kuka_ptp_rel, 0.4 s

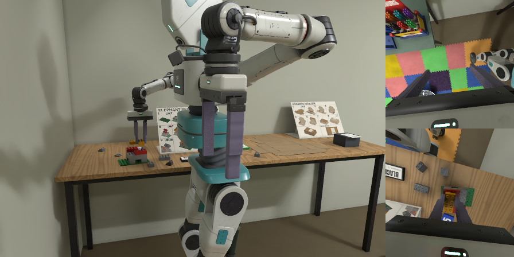R joints 78 91 -94 136 79 -79 -49, 280 -351 901, 0 0 -100, 99 10 0, 31. L joints 53 130 -55 106 113 -89 -18, 185 597 1092, 0 0 -100, 0 -100 0, 128. Torso joints 400. Base. Camera 364 1075 1257, -25 -95 -20, -97 25 1

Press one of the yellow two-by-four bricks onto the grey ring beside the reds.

R: PTP_REL {A1 -2.17, A2 4.95, A3 -1.03, A4 -2.30, A5 -1.19, A6 3.67, A7 -10.33}
R: GRIP(0.0)
L: PTP_REL {A1 0.04, A2 0.05, A3 -0.04, A4 0.03, A5 0.01, A6 0.01, A7 -0.03}
SET_base({forward 0.3, left 0.0, turn_left 0.00})
